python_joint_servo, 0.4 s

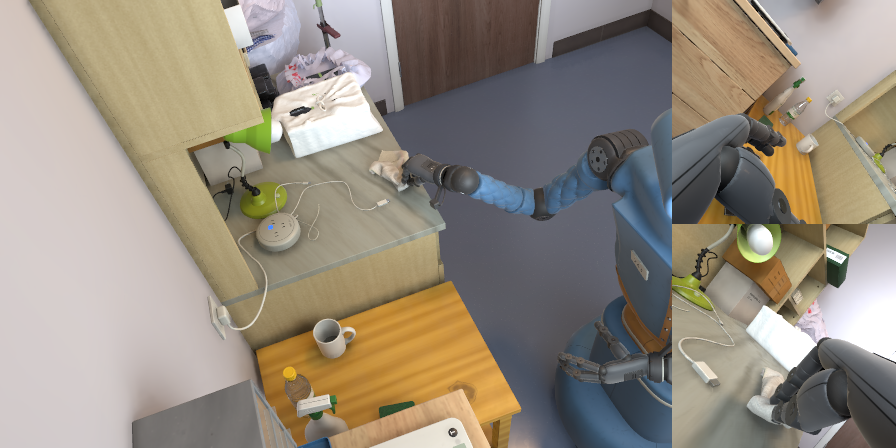R joints 28 26 16 122 -28 -88 40, 542 -575 784, 25 -50 -83, 37 -75 56, 0, tips 16 41 124, 24 52 125, 6 52 125, -13 48 121. L joints -28 12 -26 141 18 -17 62, 355 20 705, 32 -94 -13, -94 -33 12, 96, tips 17 13 122, 29 -106 124, 6 -107 125, -18 -107 121. Torso joints 133. Camera 857 520 1914, -5 -67 -74, -94 28 -19
right.servo_j([0.481, 0.456, 0.281, 2.133, -0.483, -1.530, 0.702])
right.gripper.move(0.000)
right.move_thumb(0.016, 0.041, 0.124)
right.move_index(0.024, 0.052, 0.125)
right.move_middle(0.006, 0.052, 0.125)
right.move_ring(-0.013, 0.048, 0.121)
left.servo_j([-0.489, 0.209, -0.461, 2.459, 0.306, -0.295, 1.084])
left.gripper.move(0.096)
left.move_thumb(0.017, 0.013, 0.122)
left.move_index(0.029, -0.106, 0.124)
left.move_middle(0.006, -0.107, 0.125)
left.move_ring(-0.018, -0.107, 0.121)
torso.move(0.133)

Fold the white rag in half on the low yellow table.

right.servo_j([0.478, 0.421, 0.245, 2.179, -0.511, -1.581, 0.692])
right.move_thumb(0.019, 0.065, 0.115)
right.move_index(0.023, 0.037, 0.119)
right.move_middle(0.006, 0.046, 0.121)
right.move_ring(-0.012, 0.048, 0.121)
